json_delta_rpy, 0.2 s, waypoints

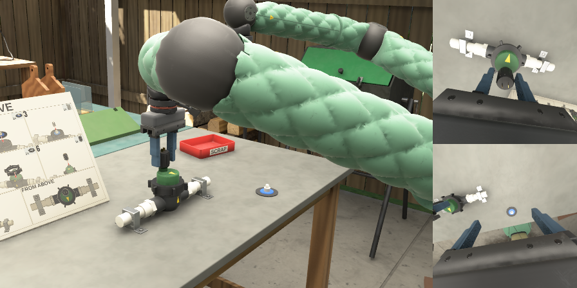R 754 56 268, 0 0 -100, 0 -100 0, 110. L 793 299 131, 0 0 -100, -4 100 0, 45. Camera 38 1082 511, 58 -76 -30, -79 -61 3

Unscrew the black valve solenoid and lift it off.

{"right": {"position": {"x": 0.4, "y": 1.0, "z": -0.6}, "rotation": {"roll": 0.0, "pitch": 0.0, "yaw": -0.1}}, "left": {"position": {"x": 0.3, "y": 0.5, "z": -0.9}, "rotation": {"roll": -0.2, "pitch": 0.2, "yaw": -1.3}}}
